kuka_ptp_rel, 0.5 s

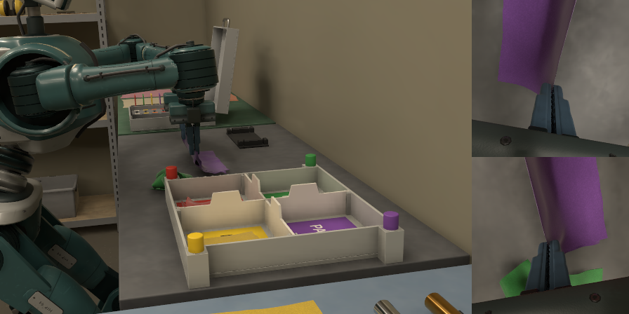R joints 96 16 -95 106 95 -84 -1, 374 8 62, 0 2 -100, 100 1 0, 2. L joints 97 54 -97 123 93 -87 -21, 372 197 62, -1 0 -100, -100 -1 1, 2. Torso joints 306. Base. Camera 232 -1376 401, 17 95 -25, 98 -19 -4

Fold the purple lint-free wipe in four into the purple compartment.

R: PTP_REL {A1 -2.80, A2 -0.19, A3 -2.68, A4 5.67, A5 -4.41, A6 2.66, A7 6.10}
R: GRIP(0.0)
L: PTP_REL {A1 -2.15, A2 2.30, A3 -3.94, A4 6.57, A5 -5.03, A6 3.68, A7 4.45}
L: GRIP(0.3)
